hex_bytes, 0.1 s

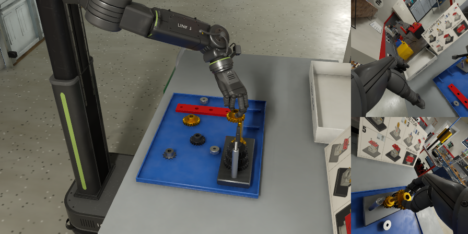R 141 626 906, 1 100 -3, 48 -3 -88, 17, tips 13 26 104, 20 56 105, 5 55 105, -8 36 47, -18 34 43. L 123 311 1202, 0 100 0, -98 0 22, 81, tips 13 10 103, 18 -89 104, 3 -90 105, -11 -90 102, -24 -88 86. Base. Camera 797, -2 58 82, 100 4 0

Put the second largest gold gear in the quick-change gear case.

80E818803800800800F80800800800800800800800800800800800800800800800800800800800800800000800800800800800800800800800800800800800800800800800800
